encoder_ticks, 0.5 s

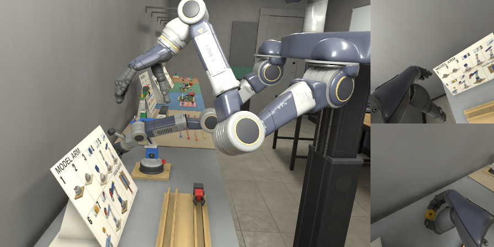R joints 4 50 2 24 -34 -39 85, 731 -307 841, 36 18 -91, 46 -89 1, 23, tips 16 25 124, 24 63 125, 6 63 125, -9 40 59, -21 39 53. L joints 21 73 -28 91 32 -116 23, 560 194 1244, 0 0 -100, -100 0 0, 96, tips 15 12 123, 21 -106 124, 4 -106 125, -13 -107 122, -28 -104 102. Torso joints 677. Base. Camera 537 948 1378, -11 -96 -25, -99 10 5
2093,2612,2068,2326,1656,1602,3020,23,16,25,124,24,63,125,6,63,125,-9,40,59,-21,39,53,2290,2879,1729,3079,2410,731,2307,96,15,12,123,21,-106,124,4,-106,125,-13,-107,122,-28,-104,102,677,0,0,2048

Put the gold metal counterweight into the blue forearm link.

2088,2600,2079,2396,1685,1555,2971,8,16,47,118,22,53,122,6,53,121,-10,42,56,-21,41,51,2290,2879,1728,3079,2410,732,2307,96,15,12,123,21,-106,124,4,-106,125,-13,-107,122,-28,-104,102,677,0,0,2048
